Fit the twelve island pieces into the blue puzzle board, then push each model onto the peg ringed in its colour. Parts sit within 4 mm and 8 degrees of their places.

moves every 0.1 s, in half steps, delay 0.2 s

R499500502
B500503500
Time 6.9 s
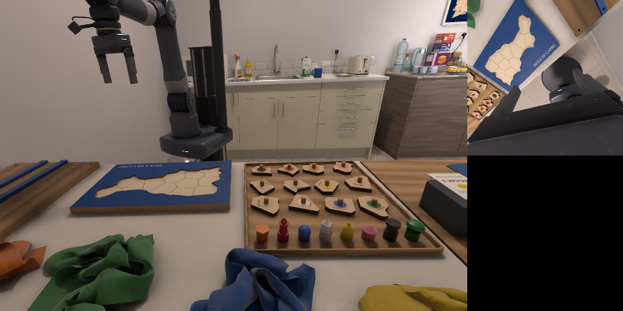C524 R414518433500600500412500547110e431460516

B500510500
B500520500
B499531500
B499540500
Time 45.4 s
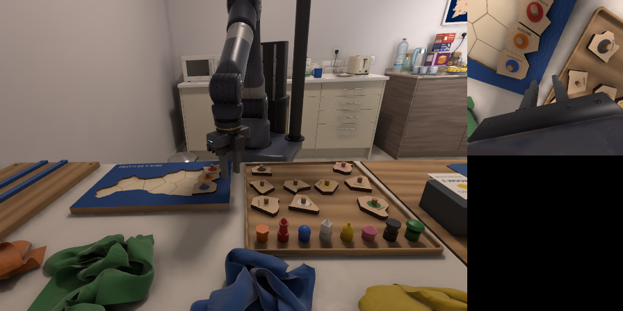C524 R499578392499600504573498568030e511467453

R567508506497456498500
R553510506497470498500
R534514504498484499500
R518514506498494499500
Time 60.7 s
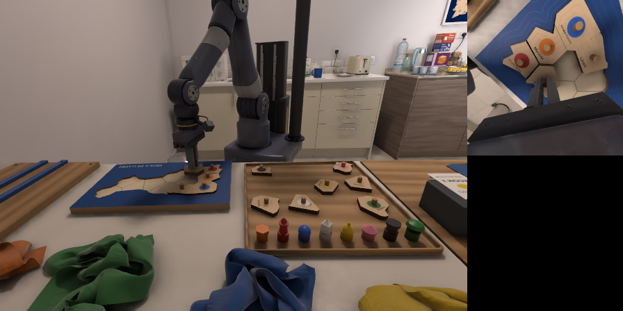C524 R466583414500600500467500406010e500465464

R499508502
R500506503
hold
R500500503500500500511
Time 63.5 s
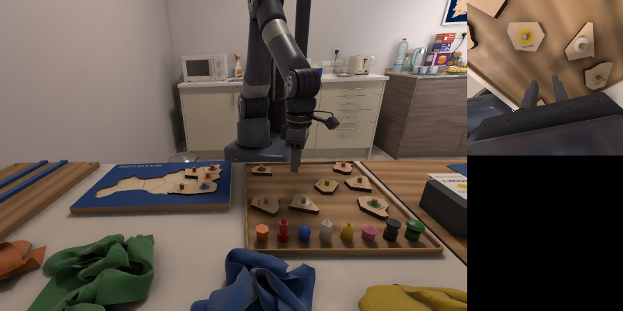C524 R546578396499600500462500407030e527464459

R570514484
R544516490
R521516495
R506508499
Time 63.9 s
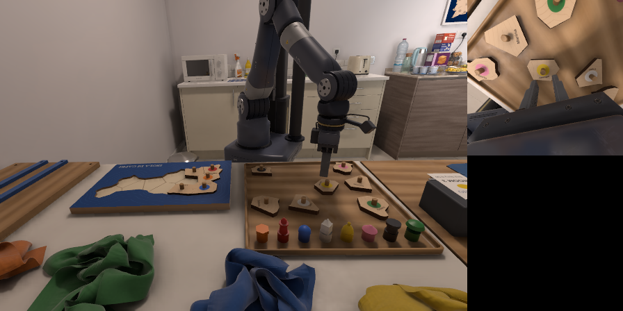C524 R564580393499600500461500408030e536468453

R500502500
hold
hold
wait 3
R496498502
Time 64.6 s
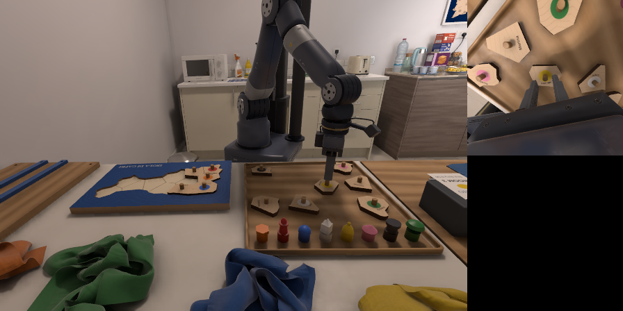C524 R566582392500600500461500408030e537470451

hold
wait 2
R499508502
R499518502
R500524500
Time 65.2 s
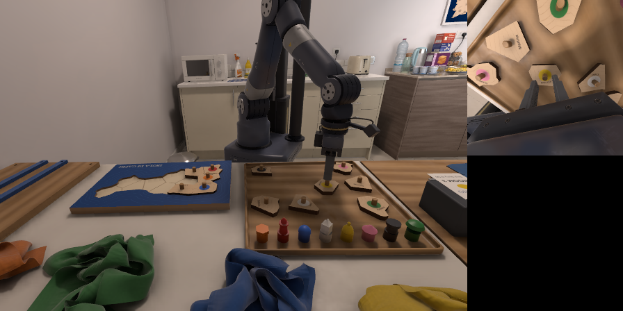C524 R565582392500600500461500408030e537469451

R500524500500500500493
R499518502
R499512502
hold
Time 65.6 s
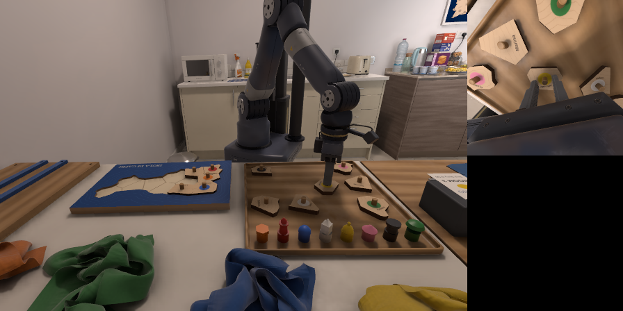C524 R565587392499600500461500408025e539471448

hold
R499498502498500499477
hold
hold
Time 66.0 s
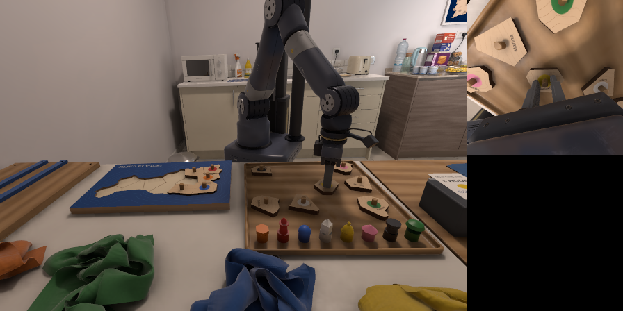C524 R565589392499600500461500408023e539472448

hold
hold
hold
R499484502
R496468502500502500500
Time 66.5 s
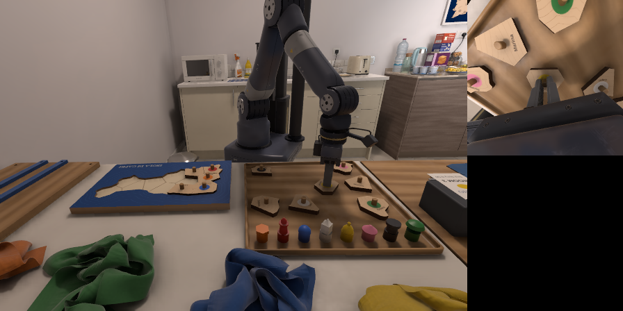C524 R565589392500600500461500408010e539472448

R479448505500506500500
R459436505500512500500
R430448509500520500500
R409470511502526501500
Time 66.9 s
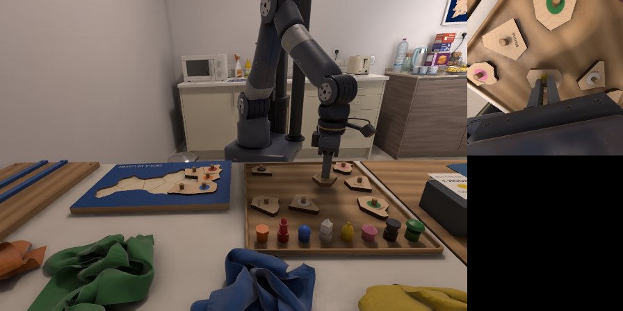C524 R562580392500600499458499409010e536469452

R400486512502530501500
R397496513500532500500
R396500511500532500500
R396500511500532500500
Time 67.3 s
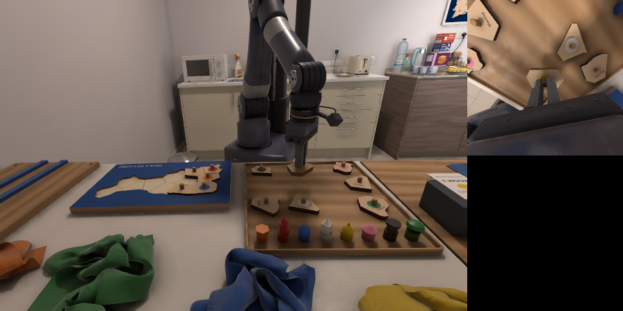C524 R543574394500600500441500420010e527465459

R396500511499530502500
R395498513500530503500
R395498513500532503500
R396500511500532500500
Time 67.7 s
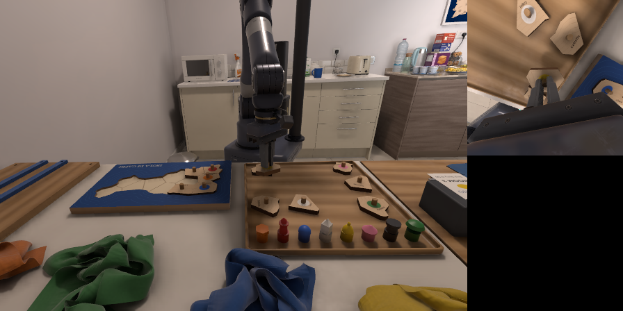C524 R520574396501600500423500436010e520463462

R396500511500532500500
R397500510500530503500
R397500510500530503500
R396500511500532500500
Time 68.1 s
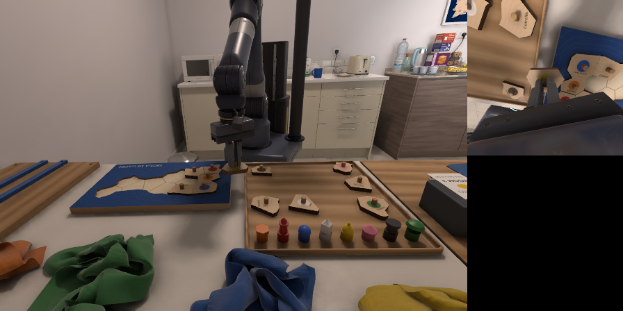C524 R497574398501600500410501456010e513463463

R397502513500530500500
R400504512499528502500
R417514509500520503500
R438524507500512503500
